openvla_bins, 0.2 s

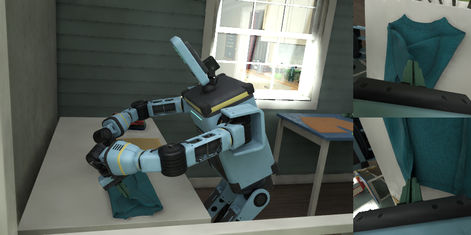R -241 236 1703, 60 70 40, -74 67 -6, 2. L -207 312 1348, 46 79 40, -83 54 -13, 2. Base. Camera 1514, 8 -96 -26

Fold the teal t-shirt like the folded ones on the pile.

124 132 127 130 129 124 0 119 136 127 130 129 123 0 128 128 128
